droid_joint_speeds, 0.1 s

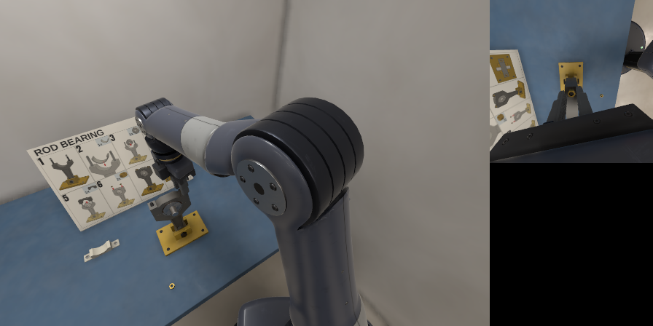R joints -47 30 73 0 77 86, 388 349 219, -1 -1 -100, -64 -77 1, 21. Torso joints 515. Base. Head 2 45. Camera 22 158 692, 70 3 -71, 4 -100 0

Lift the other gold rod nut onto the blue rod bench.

[0.00, 0.03, -0.03, -0.02, 0.03, 1.94, 0.81, 0.000, 0.000, 0.000, 0.00, 0.00, 0.00]
